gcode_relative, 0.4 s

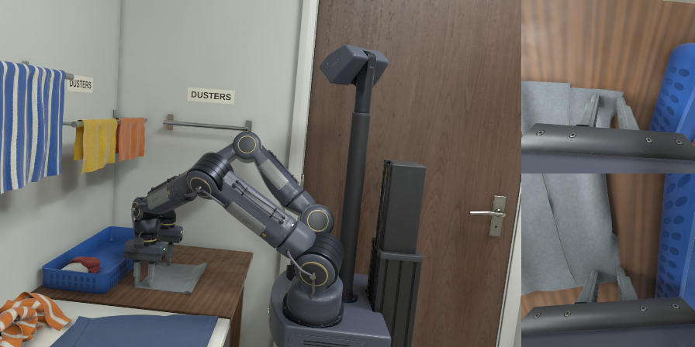R 557 -184 14, 0 0 -100, 100 0 0, 28. L 556 22 14, 0 0 -100, 100 0 0, 28. Base. Camera 131 1373 552, 8 -99 -13, -99 -9 8

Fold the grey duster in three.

T1 G91 G1 X-8.5 Y-0.3 Z1.0 A0.0 B0.0 C0.0 S13.0
T2 G91 G1 X-8.0 Y-0.3 Z0.1 A0.0 B0.0 C0.0 S17.9
